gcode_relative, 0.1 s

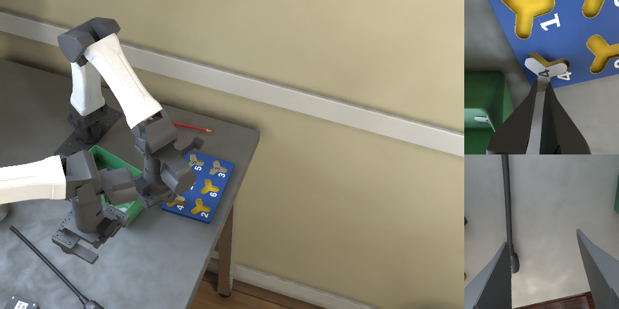R 273 3 928, -1 -3 -100, -1 100 -3, 75. L 352 229 854, -4 -10 -99, 95 -31 0, 11. Camera 937 -555 2262, -30 54 -79, 86 51 3

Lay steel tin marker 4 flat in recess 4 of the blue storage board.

T2 G91 G1 X0.1 Y0.0 Z-1.0 A0.1 B0.2 C-0.4 S0.9
